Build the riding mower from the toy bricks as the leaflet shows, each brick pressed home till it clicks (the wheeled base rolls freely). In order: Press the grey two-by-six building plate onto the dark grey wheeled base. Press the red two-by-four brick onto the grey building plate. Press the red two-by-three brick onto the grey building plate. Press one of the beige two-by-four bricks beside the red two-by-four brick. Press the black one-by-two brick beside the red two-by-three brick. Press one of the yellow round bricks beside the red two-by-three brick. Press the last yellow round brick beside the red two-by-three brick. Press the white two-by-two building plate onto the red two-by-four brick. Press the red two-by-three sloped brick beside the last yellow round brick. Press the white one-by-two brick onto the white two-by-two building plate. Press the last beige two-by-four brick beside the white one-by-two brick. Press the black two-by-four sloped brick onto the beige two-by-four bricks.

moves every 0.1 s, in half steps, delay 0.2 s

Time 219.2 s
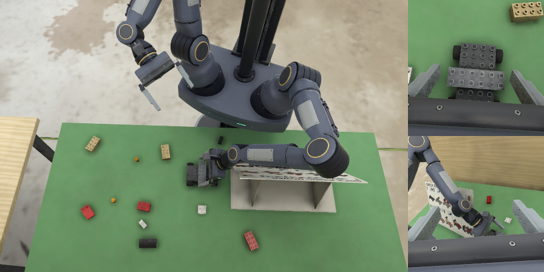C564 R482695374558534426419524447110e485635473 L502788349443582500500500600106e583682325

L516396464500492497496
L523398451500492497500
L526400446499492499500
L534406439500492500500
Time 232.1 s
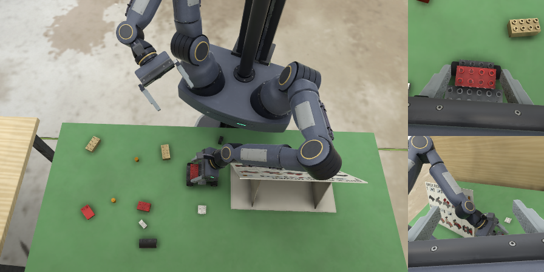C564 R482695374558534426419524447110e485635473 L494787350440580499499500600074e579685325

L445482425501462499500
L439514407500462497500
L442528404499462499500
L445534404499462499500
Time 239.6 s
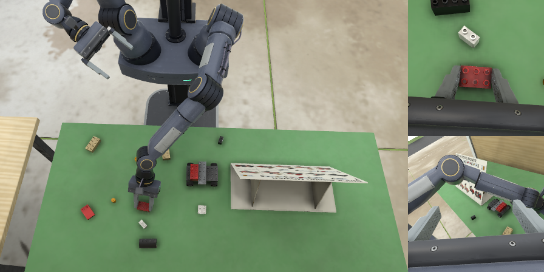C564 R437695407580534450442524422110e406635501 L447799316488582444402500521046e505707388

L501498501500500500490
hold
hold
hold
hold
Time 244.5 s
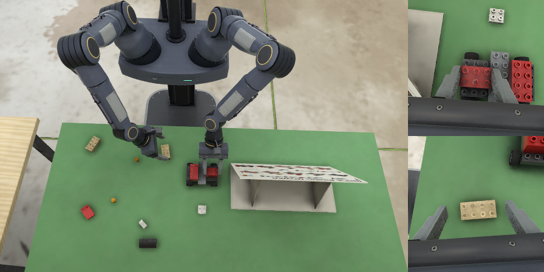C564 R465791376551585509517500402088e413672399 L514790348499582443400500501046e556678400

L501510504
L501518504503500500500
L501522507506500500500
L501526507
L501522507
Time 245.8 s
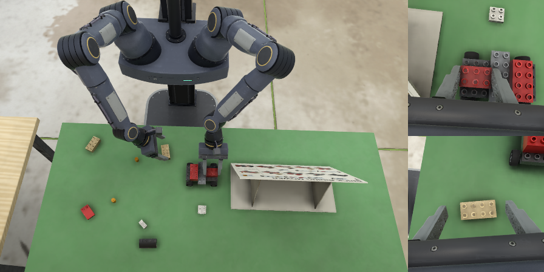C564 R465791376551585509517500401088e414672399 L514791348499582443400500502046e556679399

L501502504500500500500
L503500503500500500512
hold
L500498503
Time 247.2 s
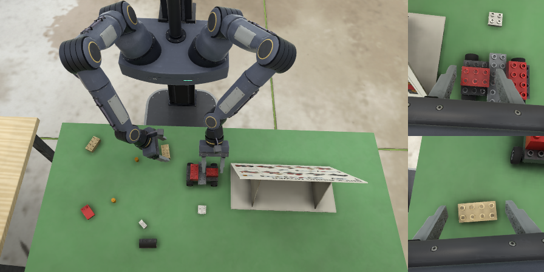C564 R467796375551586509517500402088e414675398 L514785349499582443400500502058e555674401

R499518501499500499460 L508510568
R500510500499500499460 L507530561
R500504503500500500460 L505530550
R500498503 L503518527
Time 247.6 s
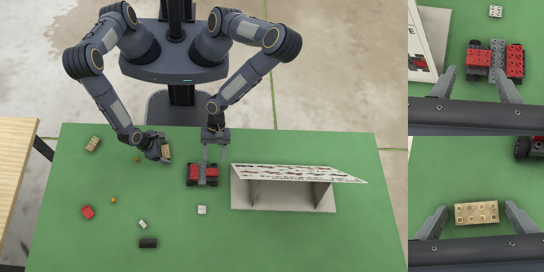C564 R467801375550586509517500402088e415679396 L515782361499581442400500502058e559669406

R500498503500500500460
R499498501500500500460
R499500501500500500490
R500500500500500500490
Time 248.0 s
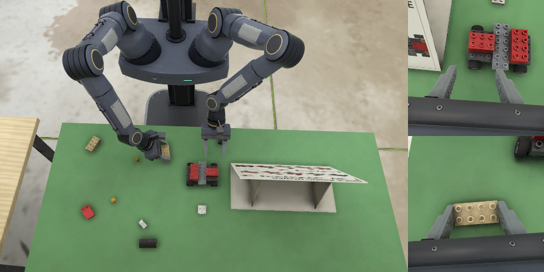C564 R467801375550586509517500402063e415680395 L516785365499581442400500502058e561673405

R501500501500500500490
hold
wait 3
R503476497 L498492480499500499466
R510450491500502500500 L498484456497500500460
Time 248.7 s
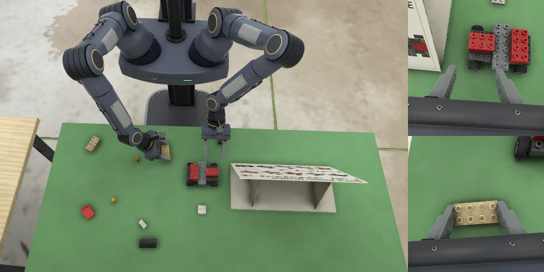C564 R467801375550586509517500401062e415680395 L516785365499581442400500502058e561673405

R525436471500506500500 L497480435499500501460
R542440454500512500500 L497486429501500501460
R555450439500516500500 L497502440500500500460
R562460432499516499500 L499518460500500500467
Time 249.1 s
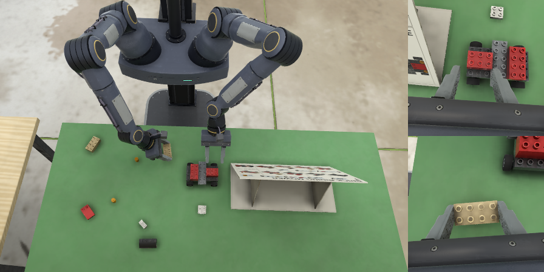C564 R471791371550586508514500401062e418674398 L516782355499581441400500501040e559671405

R562472432499516499500 L499518484
R559480435499516499500
R548496448500512500500 L500500503
R531512466500506500500
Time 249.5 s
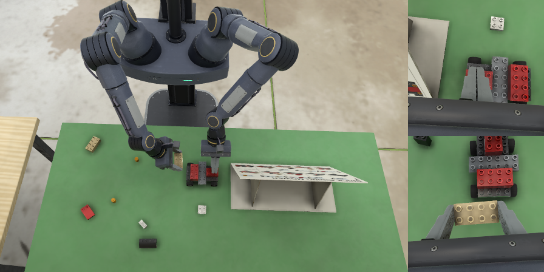C564 R483784357551586502503500400062e429672399 L516785348499581442400500501000e557673403

R516514482
hold
hold
hold
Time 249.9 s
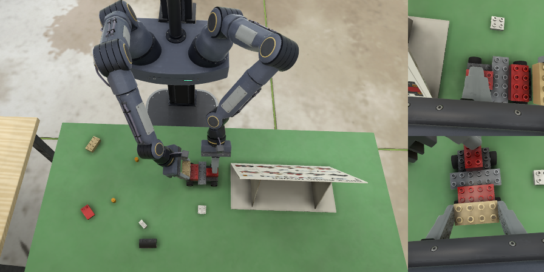C564 R490786350551586500499501400062e436676397 L516785348499581442400500501000e557674403

hold
R497506500
R497512500
R499516501
R499518501
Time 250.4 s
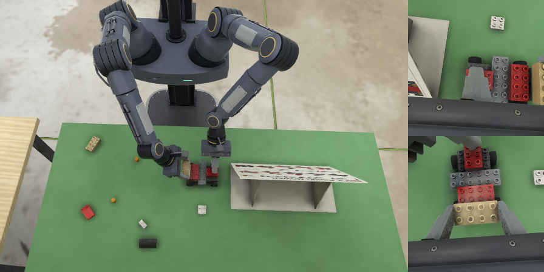C564 R489786350551586500499500400062e436677397 L516785348499581442400500501000e557674403

R500518503497500500500
R500516503
R501510504
R501504501
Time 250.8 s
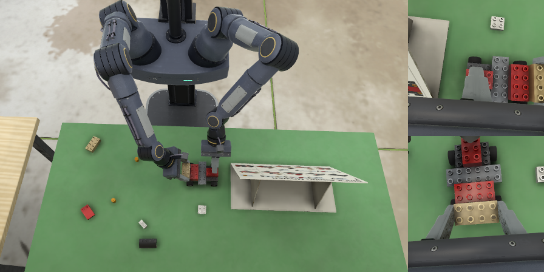C564 R489790350551586499499500400062e436680396 L516785348499581442400500501000e557674403

hold
R499500501
R499502501
R499504501
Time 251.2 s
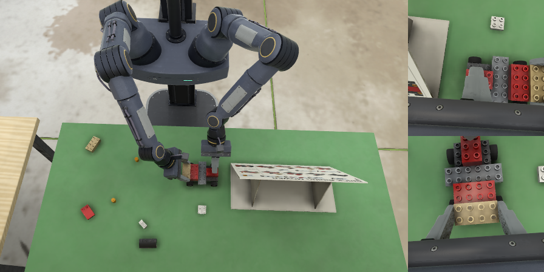C564 R490791350551586499499499400062e436681395 L516785348499581442400500501000e557674403

R499502501
hold
hold
R497502503 L499510501
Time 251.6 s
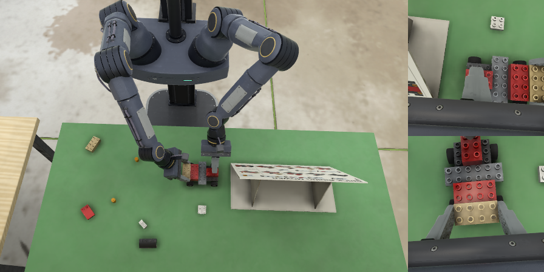C564 R490792350552586499499499400062e436681395 L516785348499581442400500501000e557674403

R497504503 L501522501
R497504503501500501500 L501520501
L501512501
R499508501 L499504501
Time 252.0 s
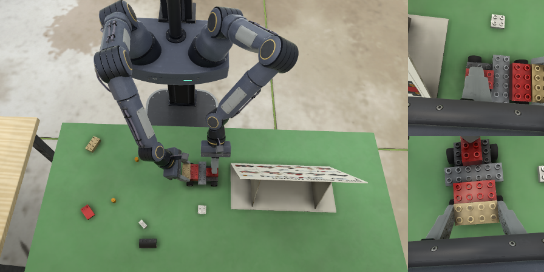C564 R490792350552586499499499400062e436681395 L516787348499581442400500501000e557676402

R500512503
R499516501500500503500
R497518503
hold
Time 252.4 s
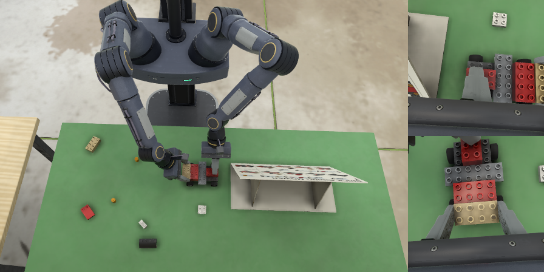C564 R490792350552586499499500400062e436682395 L516789348499581441400500501000e558677401

hold
R497508503
R499502501500500500500 L499500501
L500486503
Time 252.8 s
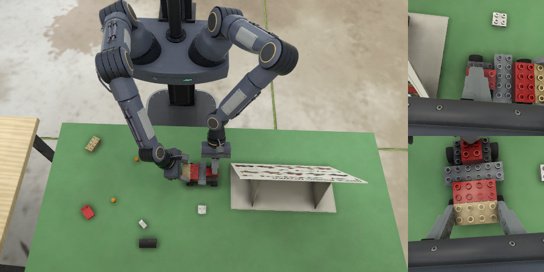C564 R490793350551586499499500400062e436682395 L516789348499581441400500501000e558677401

L499472501
L499474501
hold
hold
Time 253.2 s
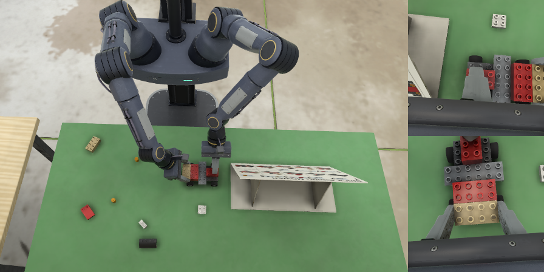C564 R490793350552586500499500400062e436682395 L516786348499581441400500501000e557675402

hold
hold
R499500501
R499498501500502500512
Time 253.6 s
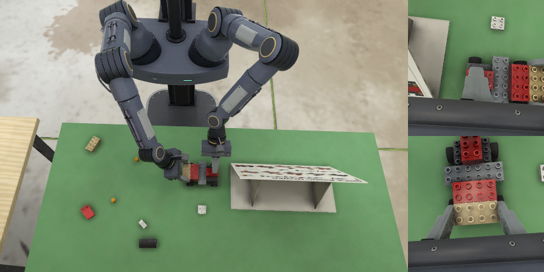C564 R490793350552586499499500400062e436682395 L516785348499581442400500501000e557674403

hold
hold
hold
hold
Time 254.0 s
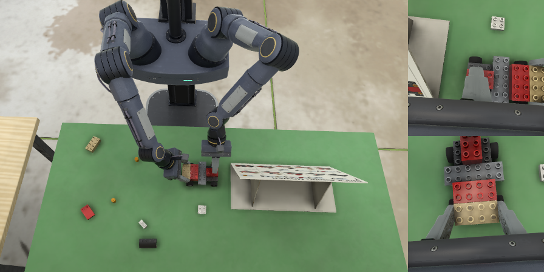C564 R490793350551586499498500400062e436682395 L516785348499581442400500501000e557674403

hold
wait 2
L499472499
L499442493499504499500
L496416484499512499500
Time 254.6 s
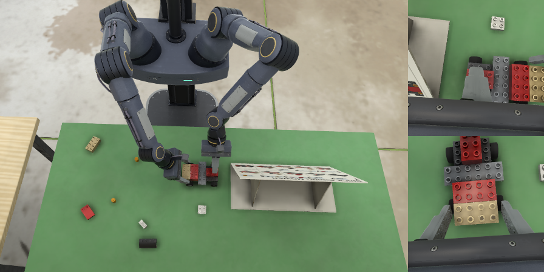C564 R490793350551586499498500400074e436682395 L516785348499581442400500501000e557674403

L495412477500520500500
L495416474500522500500
L495428474500520500500
L495438477500516500500
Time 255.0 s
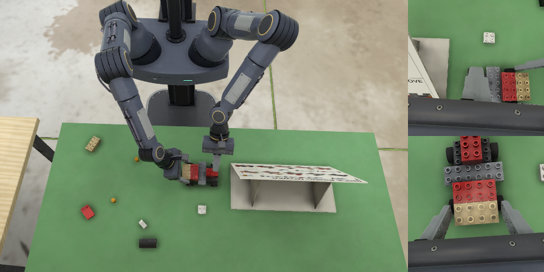C564 R490793350551586499498500400074e436682395 L516768344493581442401500511000e554661410

R500490503 L497444479500514500500
R500478503499500499500 L495450480500512500500
R500468503 L495456483500512500500
R501468501 L499460484500512500500
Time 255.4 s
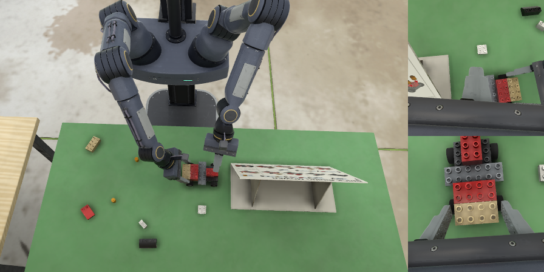C564 R490792350551586499498500400074e436681395 L515757339487581443402500522000e546649418

R508460500497500494495 L498450480500514500500
R524438502494504481500 L494430473500520500500
R545424502490508471491 L493418469500524500500
R571436503488512473500 L496428471500522500500
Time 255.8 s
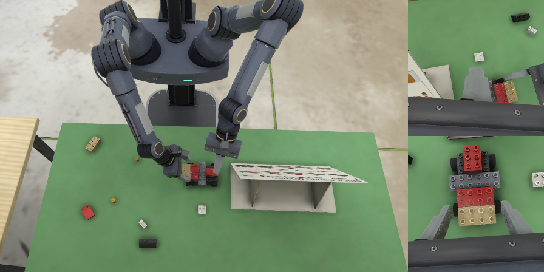C564 R491784350554584498498498400074e435677397 L514746334481581444405500532000e556651421

R587462512490514480486 L497448479500516500500
R590488537492516486500 L498472489
R575512561495518491495
R555526577497518497500
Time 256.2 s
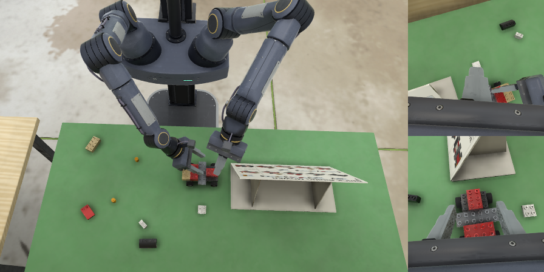C564 R504773351566574488490493401060e429673398 L514733329474581447410500543000e565656423

R542534587501518504500
R530538592505516512500
R526540593509512516500
R524542594513510518500
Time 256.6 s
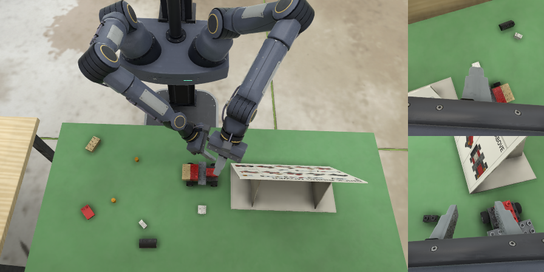C564 R518779368565573477476491403055e426680395 L514732328474581448410500544000e566656422

R520546587516508521500
R513544570515504519500
R509532549512500513500
R502516523
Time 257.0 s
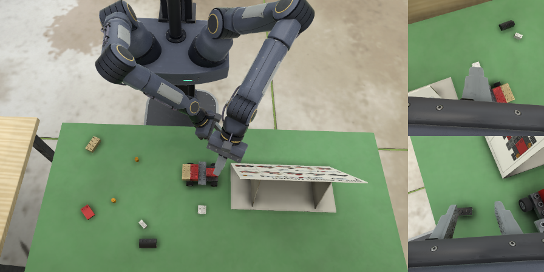C564 R522788386553583481470497405055e438681396 L514733328474581448410500544000e565656422

R498504507501500501500
hold
hold
hold
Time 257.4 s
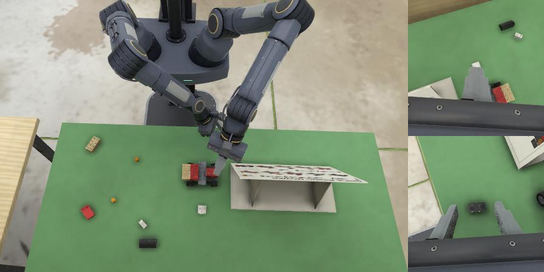C564 R523791390549586484470500405055e447679399 L514733328474581448410500544000e565656422

R503514500
R506530497
R504536499
R501530499
R499524501500500500500
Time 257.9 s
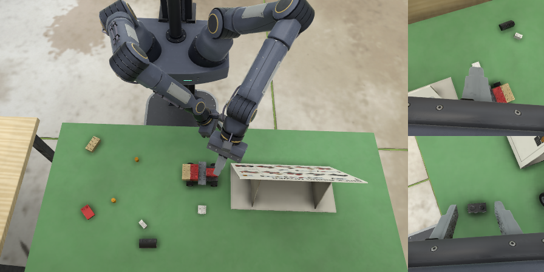C564 R524794390549586484470499405055e447682397 L514733328474581448410500544000e565656422

R499518501
R500510503
R499502501
hold
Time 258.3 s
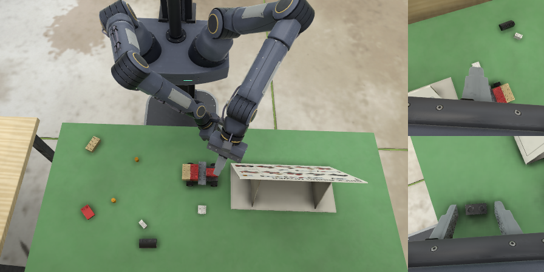C564 R524800389549586485470500405055e447689395 L514733328474581448410500544000e565656422

R497498503500500500460
R499498501500500500460
R499498501500500500460
hold
R499500501500500500460
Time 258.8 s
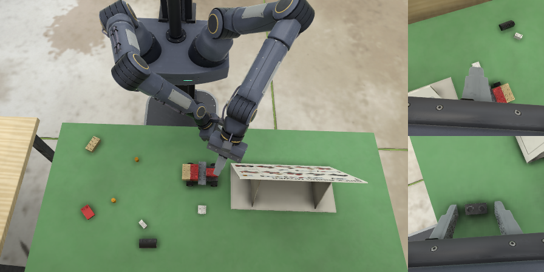C564 R524801389549586485470500405055e447689395 L514733328474581448410500544000e565656422

R499500501500500500461
hold
hold
hold
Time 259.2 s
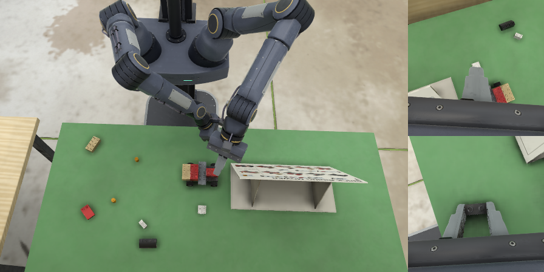C564 R525801389549586485470500405030e448689395 L514733328474581448410500544000e565656422

hold
R497472500
R493448493500498500500
R485438478500492500500
R480438461500486500500e577400584
R474442439499484499500e569428575
